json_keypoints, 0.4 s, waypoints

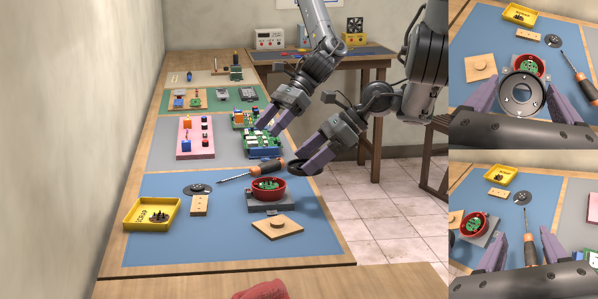R 316 -167 125, 69 34 -64, 44 -90 0, 56. L 258 30 104, 76 -2 -65, -2 -100 0, 82. Base. Camera 498 1165 544, -5 -94 -33, -100 7 -4
{"right": {"points": [233.7, -207.2, 202.2, 299.6, -132.4, 125.2, 333.1, -201.1, 125.1]}, "left": {"points": [166.9, 32.2, 182.0, 256.8, -20.9, 104.0, 259.2, 80.7, 103.9]}, "base": [0.0, 0.0, 0.000]}

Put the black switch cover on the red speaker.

{"right": {"points": [234.4, -204.6, 201.8, 300.4, -129.7, 125.0, 333.9, -198.4, 124.8]}, "left": {"points": [168.0, 35.0, 182.1, 258.0, -17.1, 104.1, 260.4, 82.8, 104.1]}, "base": [-7.2, -16.4, 0.000]}
